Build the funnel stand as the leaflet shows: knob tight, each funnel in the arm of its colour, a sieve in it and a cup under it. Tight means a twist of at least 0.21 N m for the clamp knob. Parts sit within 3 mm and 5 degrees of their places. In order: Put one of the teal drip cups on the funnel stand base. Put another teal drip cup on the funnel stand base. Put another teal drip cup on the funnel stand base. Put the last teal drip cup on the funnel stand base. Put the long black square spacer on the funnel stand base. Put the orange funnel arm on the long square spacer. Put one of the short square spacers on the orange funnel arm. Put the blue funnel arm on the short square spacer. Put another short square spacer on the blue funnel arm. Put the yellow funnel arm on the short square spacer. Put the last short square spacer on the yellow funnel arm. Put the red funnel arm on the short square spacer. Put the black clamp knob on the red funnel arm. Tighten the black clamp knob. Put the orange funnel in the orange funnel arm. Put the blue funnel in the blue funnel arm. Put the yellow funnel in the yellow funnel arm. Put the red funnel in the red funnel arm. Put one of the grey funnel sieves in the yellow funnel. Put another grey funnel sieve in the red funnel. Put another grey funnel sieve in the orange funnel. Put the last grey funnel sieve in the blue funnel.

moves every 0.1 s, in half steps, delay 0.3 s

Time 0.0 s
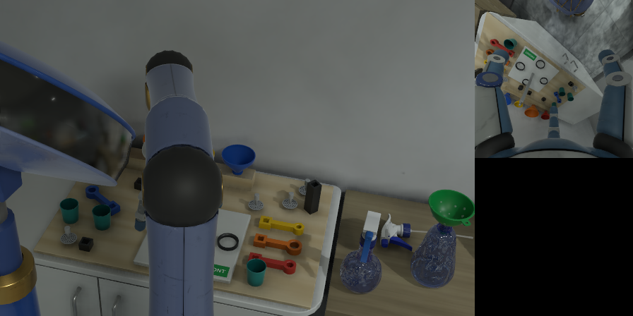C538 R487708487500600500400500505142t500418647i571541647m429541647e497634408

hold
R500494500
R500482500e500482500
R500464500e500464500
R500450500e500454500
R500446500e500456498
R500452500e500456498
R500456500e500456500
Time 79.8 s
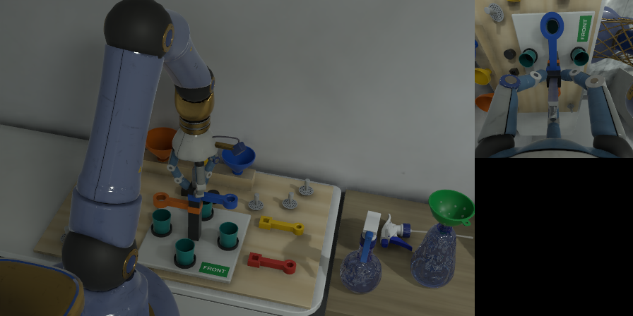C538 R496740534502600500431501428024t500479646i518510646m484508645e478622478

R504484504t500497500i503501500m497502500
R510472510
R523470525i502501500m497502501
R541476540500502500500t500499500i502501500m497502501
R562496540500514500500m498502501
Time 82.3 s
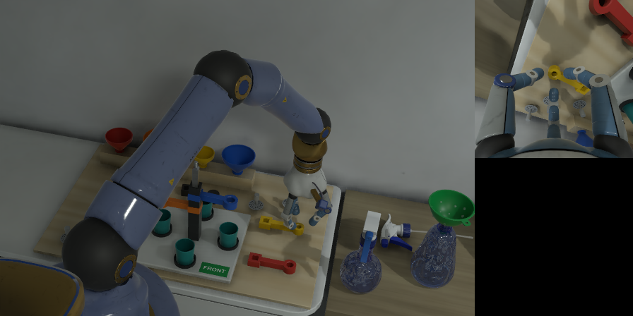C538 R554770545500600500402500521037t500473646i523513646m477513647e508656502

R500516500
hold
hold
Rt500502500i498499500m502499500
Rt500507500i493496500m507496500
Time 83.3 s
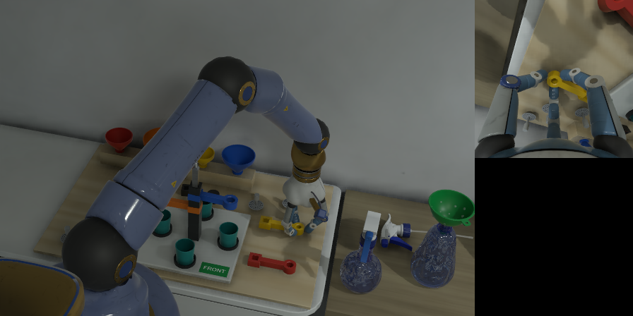C538 R554775545500600501402500521022t500482646i516509647m483509647e510659503

Rt500519489i476487483m525487482
R498496500i476487484m524487484
R496480500500504500500t500518491
R492462496500508500500
R476438487500520500500
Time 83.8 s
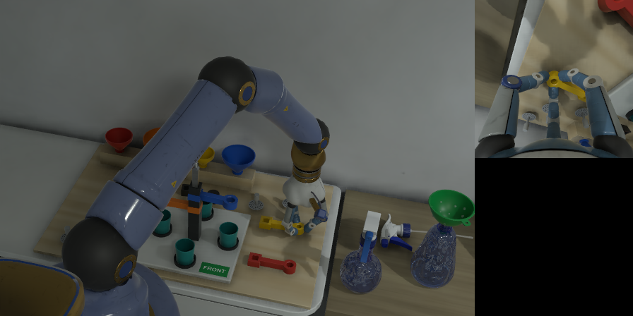C538 R554775545500600501402500521017t500483645i515508645m486508646e509659503

R457420478500534500500
R439408472500548500500
R429406465500560502500
R423406463500570502500
R421408461498576502500
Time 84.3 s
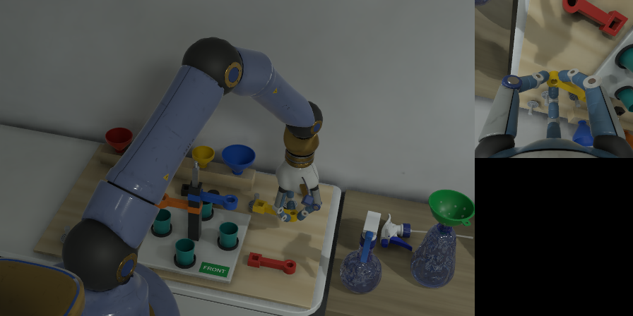C538 R545759542501600501410500543017t500483645i515508645m486508646e500644498

R417410461498578502500e412436449
R416414459498580502500
R414418459498578502500
R412420457498576502500
R408424456498572502500
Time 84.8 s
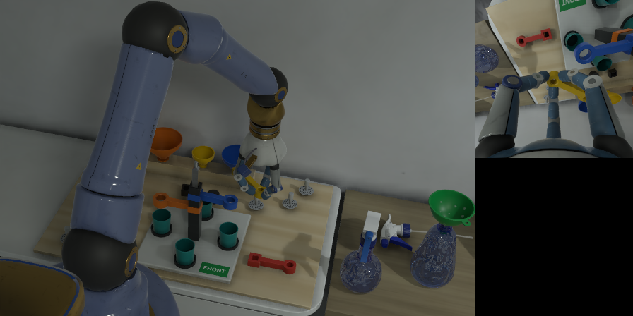C538 R527738533501600501449499586017t500483645i515508645m486508646e482628488

R408432454498564502500
R410448454498550502500
R416464459498538502500
R435488469498520502500
R457504480498508502500
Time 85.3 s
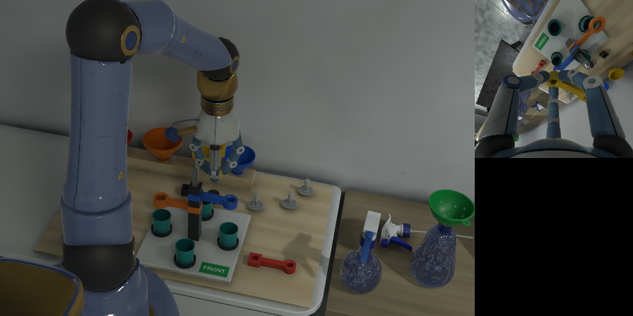C538 R501718521501600501513499599017t500483645i515508645m486508646e467615458

R478508491
hold
hold
hold
R502504500
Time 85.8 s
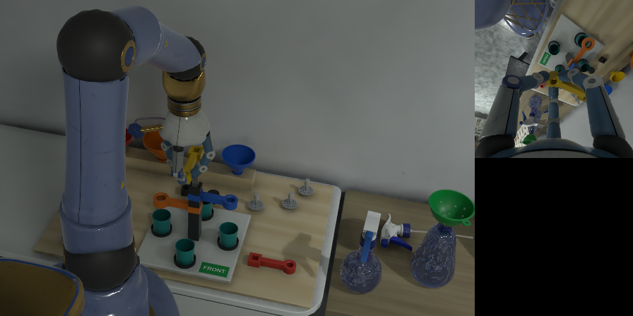C538 R491717516501600500522500598017t500483645i515508645m486508646e468613450

R502510500500500498500
R502514500498498496500
R500516500498498496500
R500520500496500498500m524488485
R500524500
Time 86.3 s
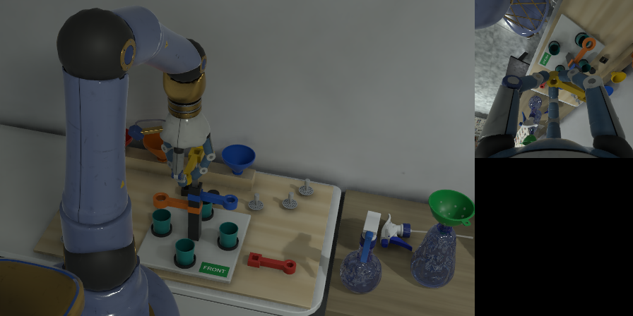C538 R492719516502600499521500598017t500483645i515508645m486508646e467614451

R500526500496500500500
R500526498496500500500
R502526502494500502500
R500528502492500502500
R500536502490500502500
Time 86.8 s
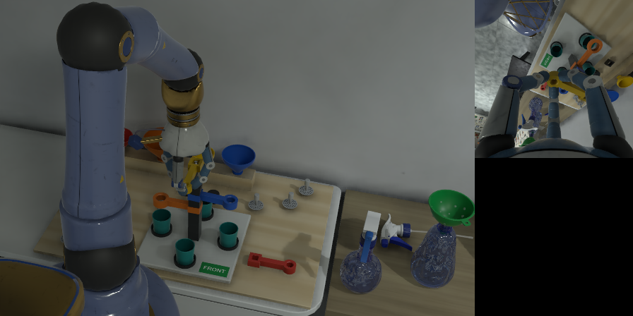C538 R492725516503600496522504598017t500483645i515508645m486508646e466614458

R500540500492500502500
R500536500494500502500
R500526500
hold
hold
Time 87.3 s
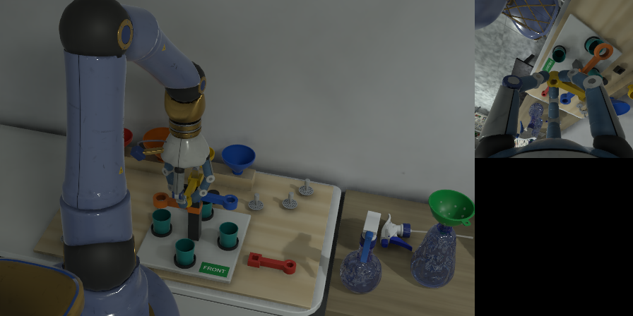C538 R492734516501599488521511597017t500483645i515508645m486508646e465617469

R500500500
hold
hold
hold
R500502500t500510495i487494493m513494493
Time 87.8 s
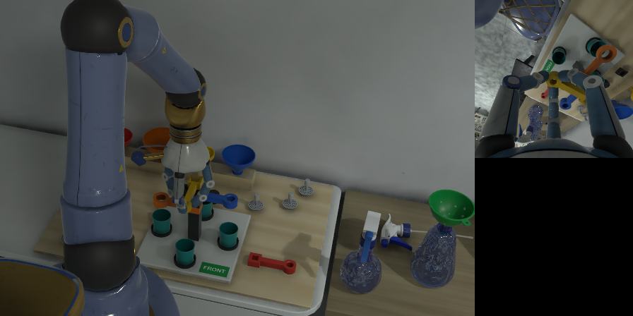C538 R492736516501599489521511597017t500483646i515508645m485508646e464618470

Rt500499500i499500500m501500500
Ri501500500m499500500
Rt500499500i501501500m499501500
R500498500t500499500i501501500m499501500
R500494500t500498500i502501500m498501500
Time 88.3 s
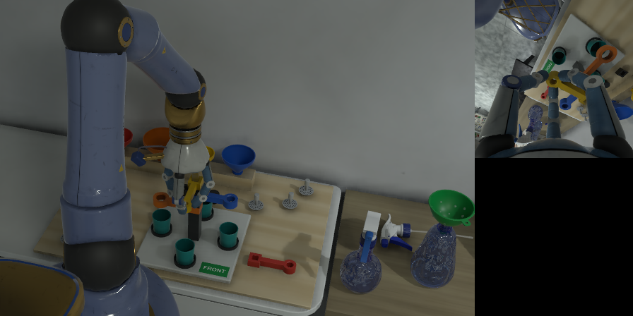C538 R492736516501599489521511597021t500481646i516508646m484508646e464618471

R498480500500498500500t500493500i507504500m493505500
R492464504500494500500i506504501
R473446515502484500500
R455436534504470500500t500498500i502502501
R446442564506452500500
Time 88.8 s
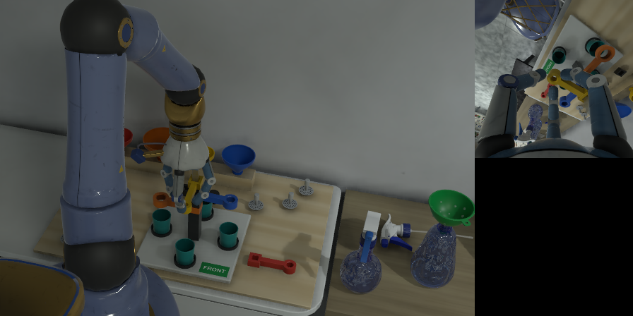C538 R491732517501599489520511597034t500474646i522512646m478512646e465617468

R448458594508438502500i501501500
R462490615508426504500
R477522621510420506500
R493552618510416506500
R508572608510414508500
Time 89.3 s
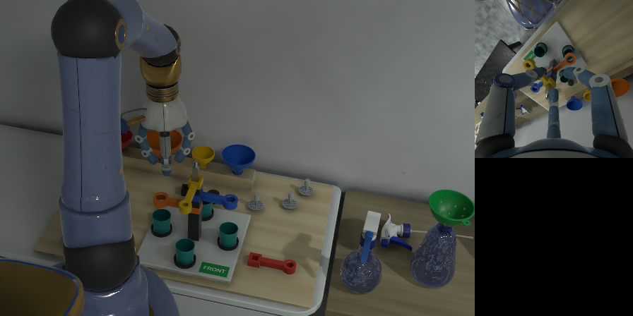C538 R480720532504600495482506598039t500473646i524513647m476514646e463616465

R518590595510414510500
R527602583508416512500
R533612569508422512500
R538616555506430510500e559582580
R539612538504444508500e554580566
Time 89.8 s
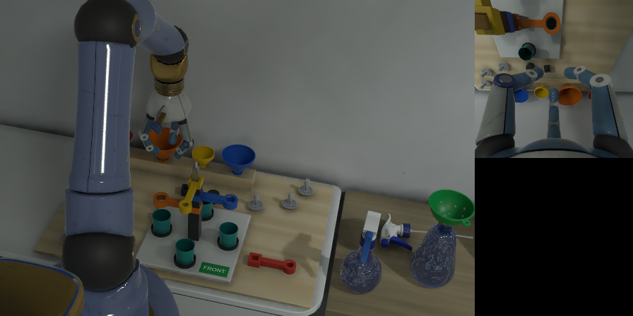C538 R482739562496600502415496553039t500472646i524514646m476514646e468632495

R537604525504458506500e550576554
R529582515504476504500
R520556507
R510528500502498500500
hold
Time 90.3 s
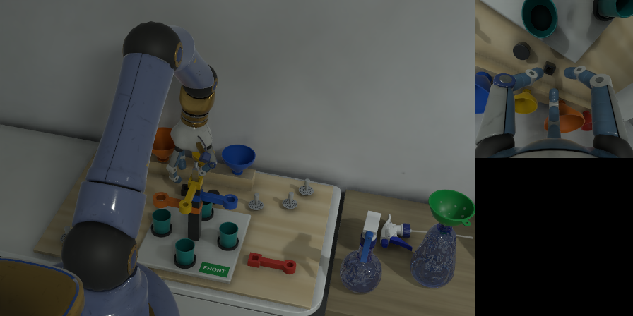C538 R490766572488599500401488511039t500472646i524514646m476514646e481651511

R502502500
hold
hold
R498506504
R496512508502500500500
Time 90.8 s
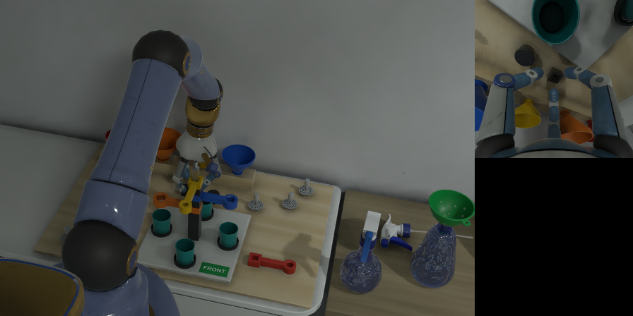C538 R491769572488599501401488510039t500472646i524514646m476514646e482654513

R494518510502498502500
R494522508
R496520504
R496516502
hold
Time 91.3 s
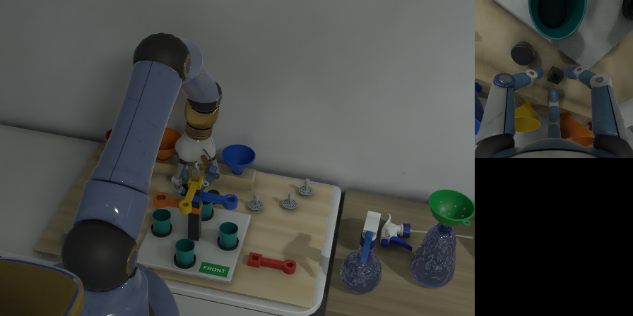C538 R490773574487599501401487509039t500472646i524514646m476514646e483657514

hold
hold
Rt500502500i498499500m502499500
Rt500508500i493496500m507496500
Rt500511500i490494500m510494500
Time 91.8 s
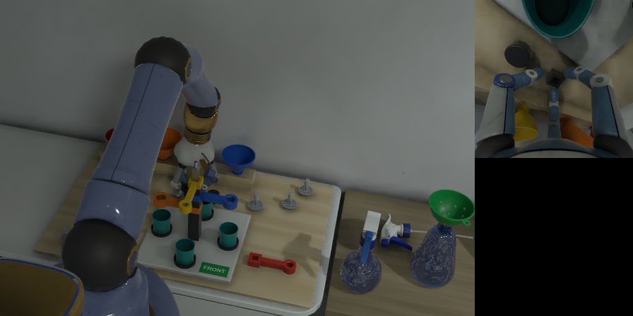C538 R490775574487599501401487509039t500472646i524514646m476514646e483658515

Rt500511500i490494500m510494500
Rt500501499i496498498m503498498
Rt500503497i491496494m509496494
Rt500508495i485493491m515493491
Rt500509495i485493492
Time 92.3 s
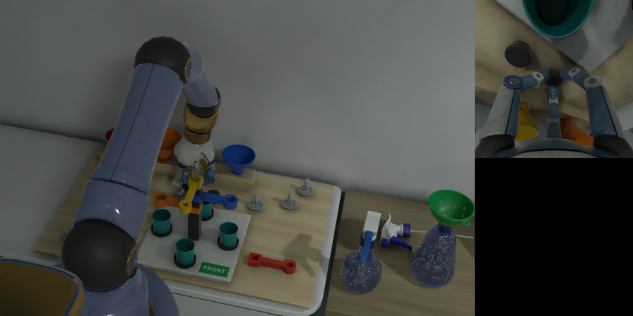C538 R490775574487599501401487509023t500482647i518509648m482509648e483658515

R500498498
R504482496
R510462494
R520434489
R529414479
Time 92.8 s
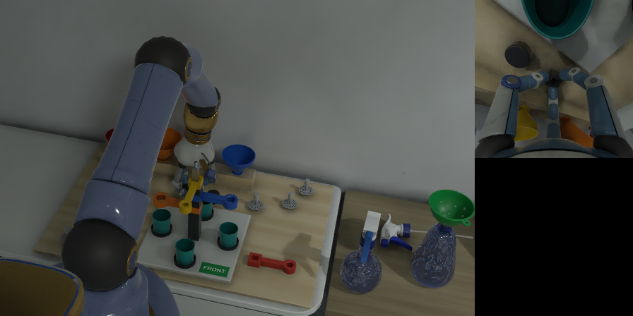C538 R490774574487599501401487509021t500483645i517508646m482509646e483657514

R531400467500502500500
R530394457500506500500
R522390449498508500500e486426435
R514390441498508500500
R506392436498508500500
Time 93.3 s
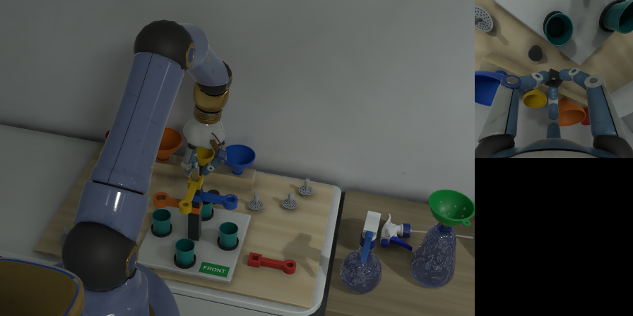C538 R497752567488599503401487511021t500483644i517508646m482509646e484642503

R503398430498508500500
R497402426498510500500
R493410422498508500500
R491430424496506502500
R493456430496504502500
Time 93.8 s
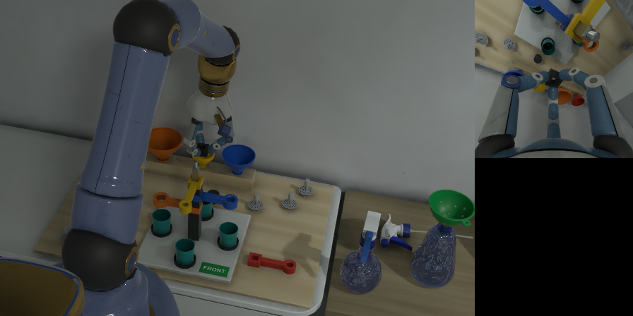C538 R498725550489599504402488518021t500483644i517508646m482509646e478624481

R494488448
R495510468498500500500t500507497i485494493m515494493
R499512486
R500506494
hold
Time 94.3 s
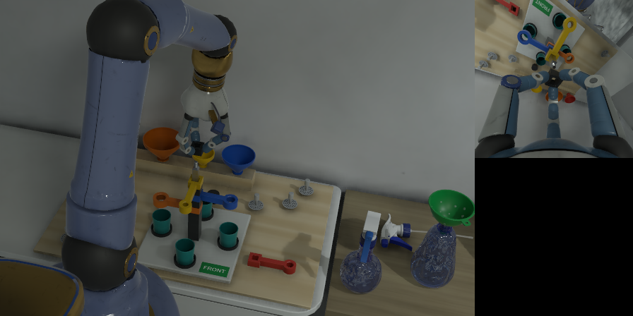C538 R496715535488599504403488522021t500483644i517508646m482509646e474617467

hold
R500510502498500502500
R500520502498502502500
R500526502
R500526500i484495492m515495493
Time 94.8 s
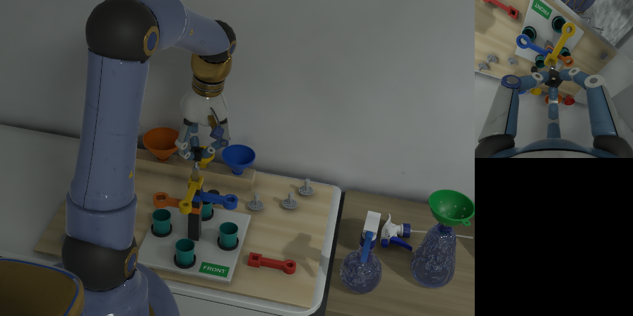C538 R496717534488599503403488522021t500483645i517509646m483509646e474617467

R498528498
R500528500
R500530500
R500532500
R500532498
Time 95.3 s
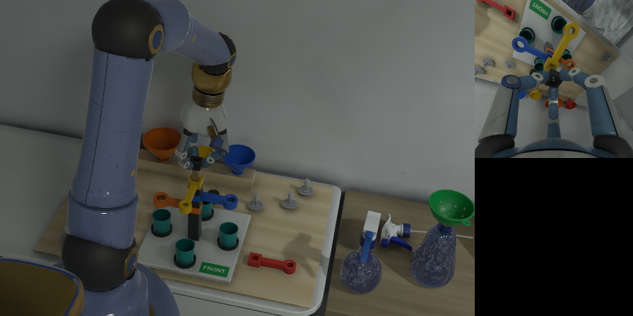C538 R496724534487599502403487522021t500483645i517509646m482509646e475618471

R500526498
R500514498
hold
hold
R500502500t500505498i488496495m512496495
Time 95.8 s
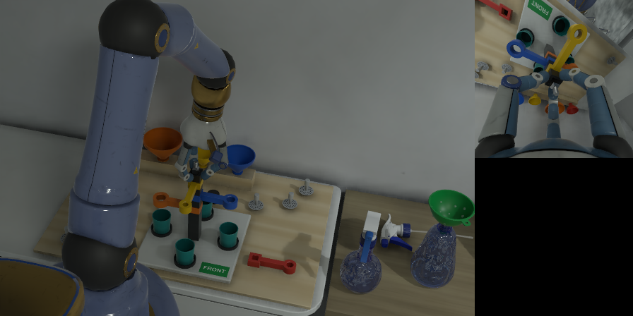C538 R496731534488599503403487522021t500483645i517509646m482509646e477620474

Rt500502499i496499498m504499498
Rt500499500i501500500m499500500
R498500500t500499500i501501500m499501500
R498498500t500498500i501501500m499501500
R500494500t500498500i502501500m499501500
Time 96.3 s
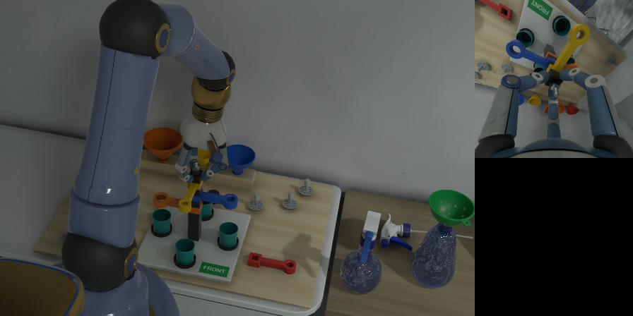C538 R496731534488599503403487522023t500482645i518509646m481509646e477620474

R502478498500502500500t500495500i504503500m496503500
R508464496500508500500t500494501i504503500m496503500
R532460489500524500500t500494502i503503501m497503501
R559468480500542498500i502502501
R583492471498564496500t500497501
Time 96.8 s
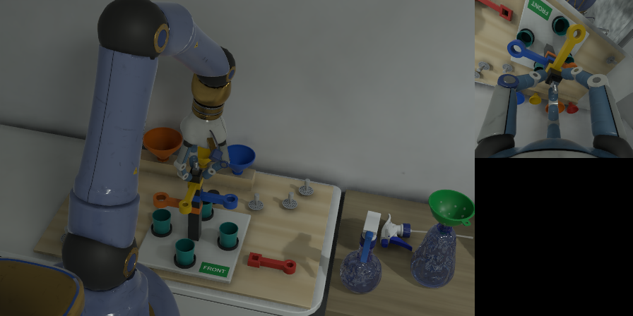C538 R497727534488599503404487525033t500477645i522512646m477512646e476619472

R595516466496580496500
R593536466496588496500
R585546469496592496500
R575552473494592496500
R571556475494592496500e518526549
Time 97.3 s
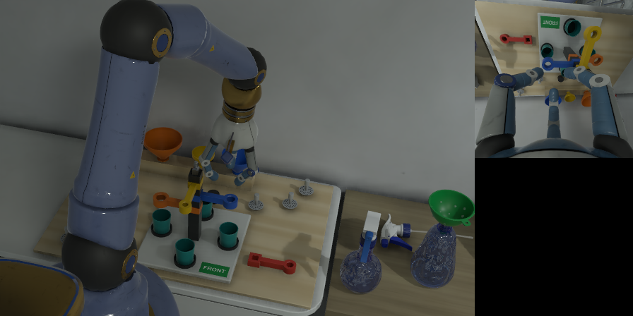C538 R515726528492599507428490568039t500472647i524514647m476514647e478618469

R567562477494592496500
R563570478494590498500
R561582478494592500500
R559590480494590500500
R547596484496578500500
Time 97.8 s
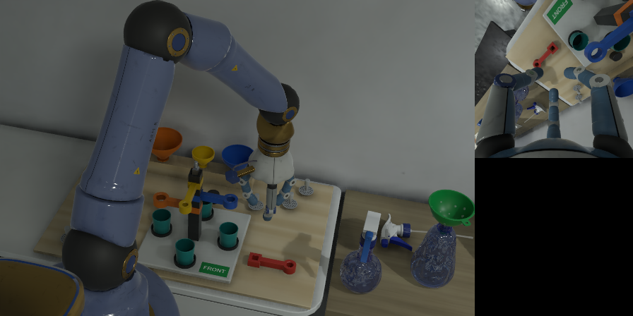C538 R535743520499600504510496599039t500472647i524514647m476514647e486626483

R535596487498562500500
R522578493498538498500
R510554496500516498500
R502526500
hold
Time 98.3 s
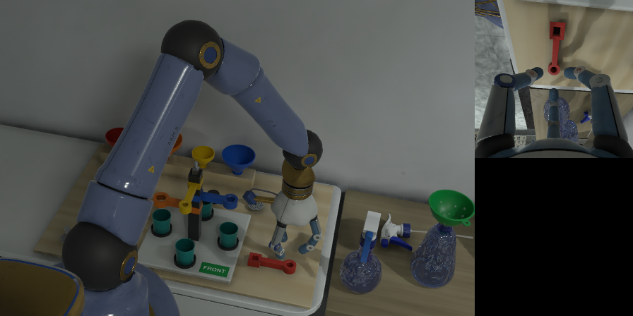C538 R546765516499600500565501576039t500472647i524514647m476514647e496639495

hold
hold
hold
R500512500
R500526500
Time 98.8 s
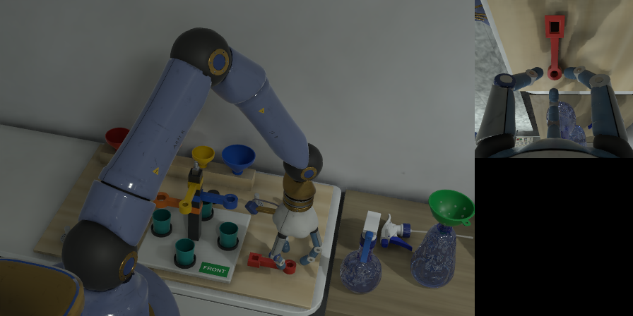C538 R547770516500600500567500574039t500472647i524514647m476514647e499644498

R500530500
R500526500
R500514500500502500500
R500506500
hold
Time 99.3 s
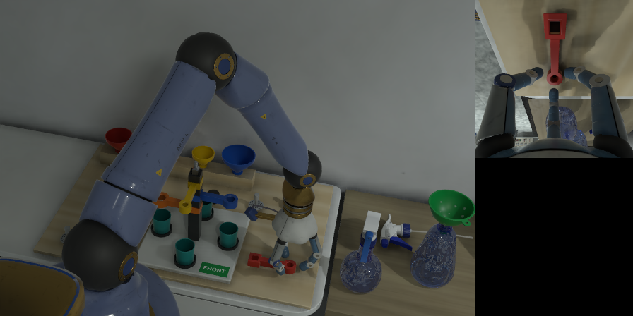C538 R547775516500600500567500574039t500472647i524514647m476514647e501647500

hold
Rt500503500i497498500m503499500
Rt500509500i492496500m508496500
Rt500513500i489494500m511494500
Rt500504498i495497498m504497498
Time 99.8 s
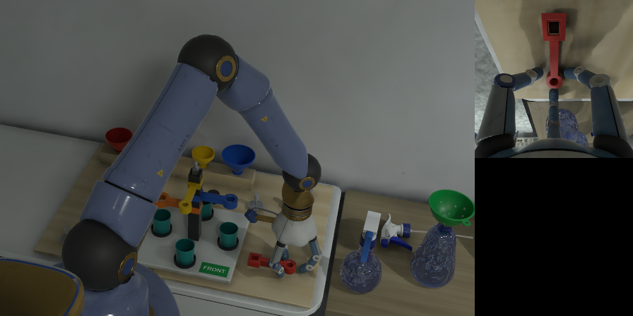C538 R547776516500600500568500574038t500473647i523513647m477513647e502648500

Rt500508496i488493494m512493494
Rt500516491i479488486m521488486
R500496500t500520489i475486483m525486483
R500478500500496500500m524487485
R496454502500492500500t500519490i476486484
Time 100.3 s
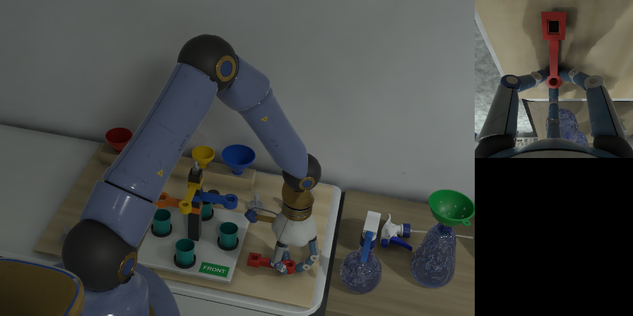C538 R547776516500600500568500574021t500481646i516509646m484509646e502648500

R484424511500478500500e459456482
R469402525500460500500
R455390536498440500500
R444388544498426502500
R436392550498418502500
